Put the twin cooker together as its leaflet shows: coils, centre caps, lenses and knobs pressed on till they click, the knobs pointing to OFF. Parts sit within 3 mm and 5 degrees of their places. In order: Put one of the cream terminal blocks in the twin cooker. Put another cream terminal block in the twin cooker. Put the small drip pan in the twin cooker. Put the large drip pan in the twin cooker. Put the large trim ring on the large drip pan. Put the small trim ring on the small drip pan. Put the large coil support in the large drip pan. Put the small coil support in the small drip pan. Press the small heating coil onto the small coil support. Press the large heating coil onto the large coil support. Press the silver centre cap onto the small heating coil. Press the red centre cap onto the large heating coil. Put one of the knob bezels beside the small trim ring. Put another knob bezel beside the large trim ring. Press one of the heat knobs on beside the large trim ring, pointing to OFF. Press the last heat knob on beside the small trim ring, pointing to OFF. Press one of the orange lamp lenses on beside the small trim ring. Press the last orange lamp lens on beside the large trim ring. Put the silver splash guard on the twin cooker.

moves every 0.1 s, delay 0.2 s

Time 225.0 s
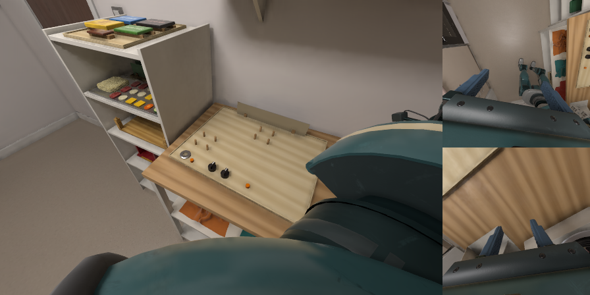C545 R624607333501600500580499560057e618519266 L394520251499600501582500557110e398484178 E466546

R447500513500508501500
R446500513500508501500
R446501514500508500500
R445501514500509500500
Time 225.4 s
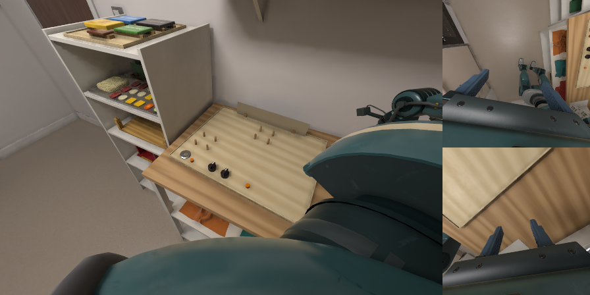C545 R604607338500600500585500552057e617519274 L394520251499600501582500557110e398484178 E466546

R446501514500509501500
R446501514500508501500e496517533
R447500513500508500500
R446500514500509500500
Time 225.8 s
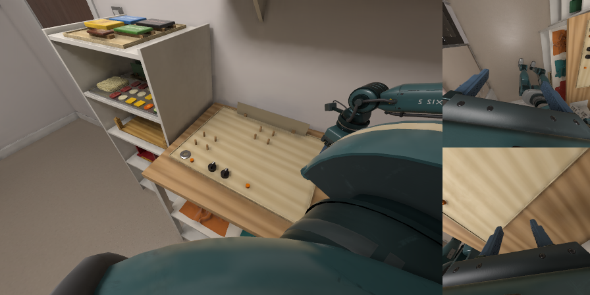C545 R578607345500600500592500540057e616523288 L394520251499600501582500557110e398484178 E466546

R447501513499509500500
R446501513500509500500
R446500514500509500500
R446500514500508501500
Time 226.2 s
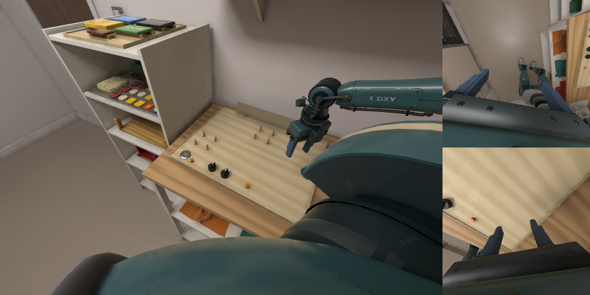C545 R554608351500600500596500528057e610533305 L394520251499600501582500557110e398484178 E466546

R446501514500508501500
R446501514500508500500
R446500514500508500500
R447500513501508500500
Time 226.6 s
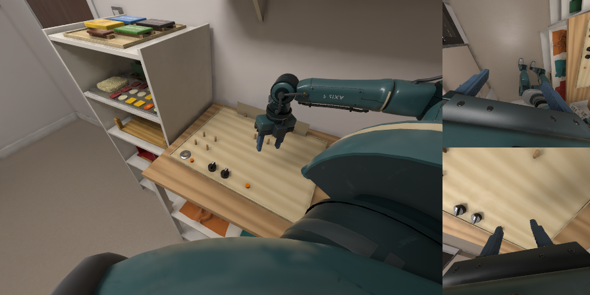C545 R534608357500600500599500517057e596545323 L394520251499600501582500557110e398484178 E466546

R447501513501508500500e454515529
R447500514500508500500
R446500514500508500500
R446501513500507500500
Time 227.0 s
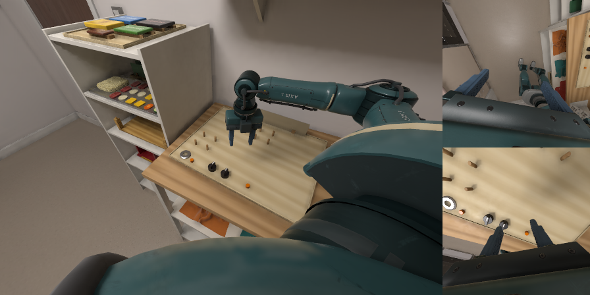C545 R507608363500600500600500503057e577552335 L394520251499600501582500557110e398484178 E466546

R446501513501507500500
R446501514501507500500
R447503514501506501500
R448508513501506501500
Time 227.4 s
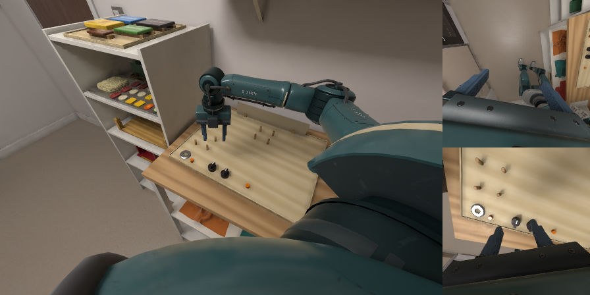C545 R487609368501600500600499493057e553556342 L394520251499600501582500557110e398484178 E466546

R453519512500506501500
R461531510500505500500
R474539507501505500500
R485540505501504501500
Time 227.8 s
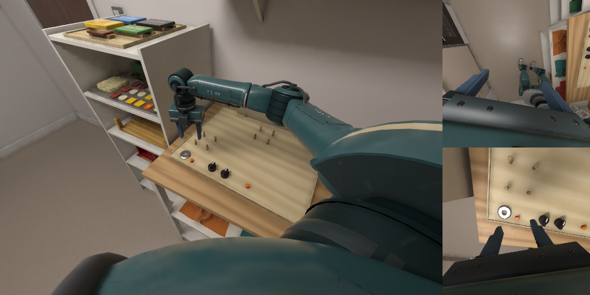C545 R464616374500600499599499484057e530559341 L394520251499600501582500557110e398484178 E466546

R495533503501502501500
R499522501501501500500
R500510501
R500503500
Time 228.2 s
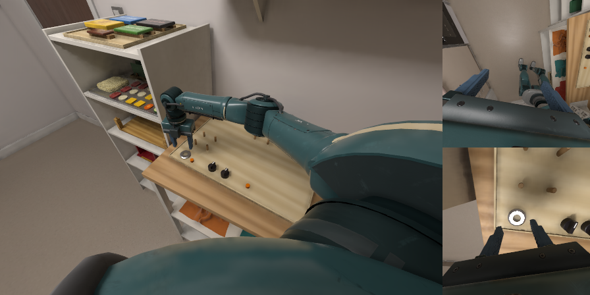C545 R460629376500600500598500480057e523564338 L394520251499600501582500557110e398484178 E466546

R501501500
hold
hold
hold
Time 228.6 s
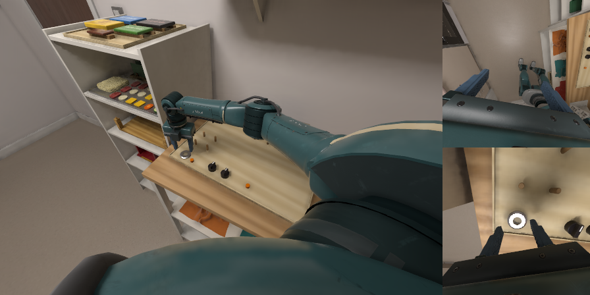C545 R460631376500600500598500479057e523564338 L394520251499600501582500557110e398484178 E466546

hold
hold
hold
R501499500
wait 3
R500505500
R501511500
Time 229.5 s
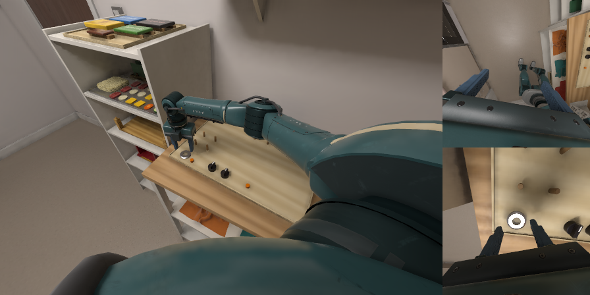C545 R460631376500600500598500479057e524564338 L394520251499600501582500557110e398484178 E466546

R501515500
R501515501
R501514500
R501510500
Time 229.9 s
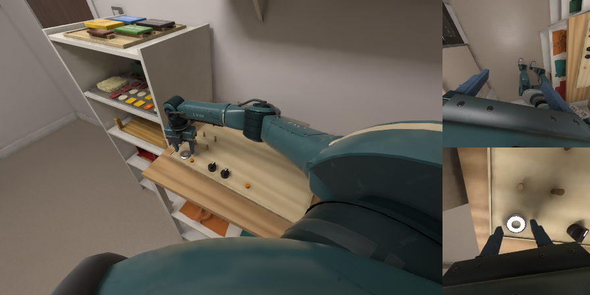C545 R460636376500600500598500479057e523566337 L394520251499600501582500557110e398484178 E466546

R500505500
hold
hold
R500500500499500501481
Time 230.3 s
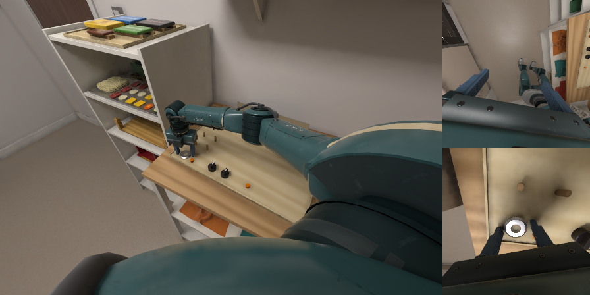C545 R461639376500600500598500479057e522567336 L394520251499600501582500557110e398484178 E466546

hold
R500500501500500500500
hold
hold
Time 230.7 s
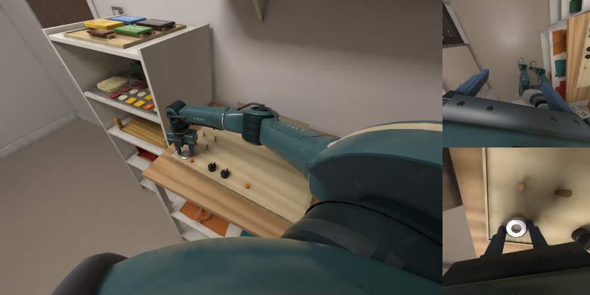C545 R461639376499600500598500479045e522567336 L394520251499600501582500557110e398484178 E466546

R500500500500500500491
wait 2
R500491500
R500481500
R501467500
R505458498
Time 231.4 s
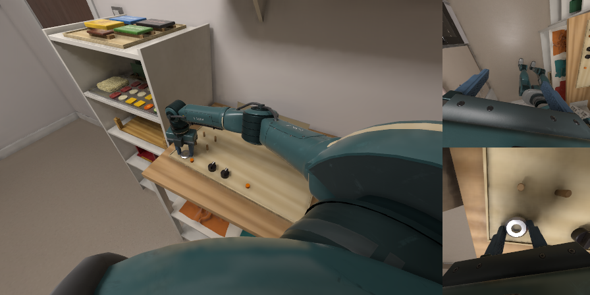C545 R461635376500600500598500479045e523566337 L394520251499600501582500557110e398484178 E466546

R514453495
R525455492
R538466489499501500500
R547478486
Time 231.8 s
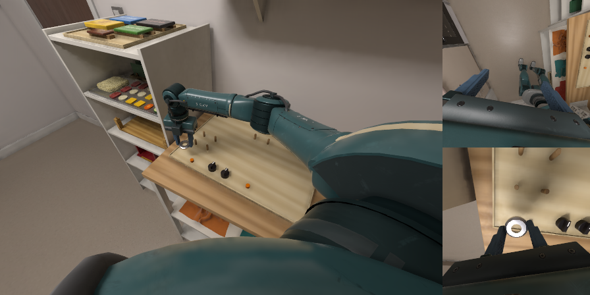C545 R466616374499600500598501479045e534559341 L394520251499600501582500557110e398484178 E466546

R553490484499501499500
R554497483
R554501483
R554501483499501500500
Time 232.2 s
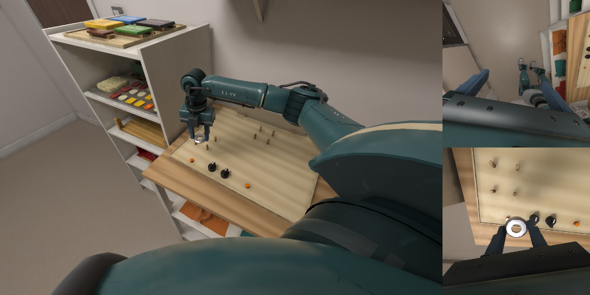C545 R488610367500600500598500478045e558557341 L394520251499600501582500557110e398484178 E466546

R555501483
R555501483
R555501483500501500500
R554501483
